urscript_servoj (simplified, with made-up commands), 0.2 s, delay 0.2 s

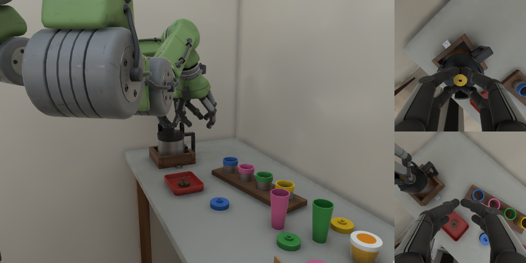R joints -29 -20 86 46 139 106 -111, 543 23 1037, 42 8 -90, 27 -96 4, 1, tips 18 -8 147, 18 9 146, -18 31 147, -18 -31 147. L joints 0 15 75 3 38 -114 150, 600 203 982, 0 0 -100, 38 -92 0, 2, tips 19 9 146, 18 -9 146, -18 -6 147, -18 7 147. Torso joints 795. Base. Camera -177 -555 1258, 74 61 -27, 63 -77 0
right: servoj([-0.5111, -0.3533, 1.5000, 0.8003, 2.4233, 1.8446, -1.9437])
right: rq_move(253)
right: set_thumb([0.018, -0.008, 0.147])
right: set_index([0.018, 0.009, 0.146])
right: set_middle([-0.018, 0.031, 0.147])
right: set_ring([-0.018, -0.031, 0.147])
left: servoj([0.0087, 0.2629, 1.3097, 0.0510, 0.6558, -1.9889, 2.6097])
left: rq_move(250)
left: set_thumb([0.019, 0.009, 0.146])
left: set_index([0.018, -0.009, 0.146])
left: set_middle([-0.018, -0.006, 0.147])
left: set_ring([-0.018, 0.007, 0.147])
set_torso([0.795])
set_base([0.000, 0.000, 0.0000])

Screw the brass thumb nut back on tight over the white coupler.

right: servoj([-0.5112, -0.3559, 1.5013, 0.8021, 2.4230, 1.8449, -1.9438])
right: rq_move(254)
right: set_thumb([0.018, -0.009, 0.146])
right: set_index([0.018, 0.008, 0.146])
left: servoj([0.0096, 0.2400, 1.2579, 0.1727, 0.6955, -2.0554, 1.8249])
left: rq_move(255)
left: set_thumb([0.019, -0.007, 0.139])
left: set_index([0.018, 0.012, 0.136])
left: set_middle([-0.018, 0.012, 0.137])
left: set_ring([-0.018, -0.012, 0.136])
set_base([0.000, 0.000, -0.0001])
